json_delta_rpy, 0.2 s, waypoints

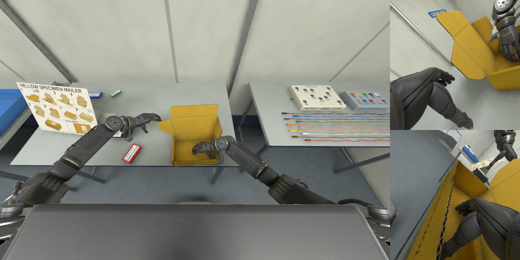R 418 -38 792, 1 4 -100, 21 98 4, 81, tips 12 -13 102, 18 89 104, 4 89 105, -10 90 102, -23 88 86. L 527 230 927, 22 -26 -94, -61 72 -34, 81, tips 12 10 103, 17 -89 104, 3 -89 105, -11 -90 102, -23 -87 86. Base. Head 0 57. Camera 119 2 1528, 54 0 -84, 0 -100 0

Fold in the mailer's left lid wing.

{"right": {"position": {"x": -1.1, "y": -1.4, "z": -9.1}, "rotation": {"roll": -0.1, "pitch": 0.4, "yaw": 0.0}, "thumb": {"thumb_x": 0.5, "thumb_y": 3.5, "thumb_z": 1.1}, "index": {"index_x": 0.7, "index_y": -0.3, "index_z": 0.2}, "middle": {"middle_x": 0.1, "middle_y": 0.4, "middle_z": 0.4}, "little": {"little_x": -0.8, "little_y": 0.2, "little_z": -0.2}}, "left": {"position": {"x": -17.7, "y": -23.6, "z": 0.2}, "rotation": {"roll": 0.2, "pitch": -0.4, "yaw": 0.2}, "thumb": {"thumb_x": 0.2, "thumb_y": -0.2, "thumb_z": 0.4}, "index": {"index_x": -0.1, "index_y": -0.1, "index_z": 0.3}, "ring": {"ring_x": 0.1, "ring_y": 0.3, "ring_z": 0.1}, "little": {"little_x": -0.1, "little_y": -1.4, "little_z": -0.2}}, "base": {"forward": 0.1, "left": 0.0, "turn_left": 0.0}}
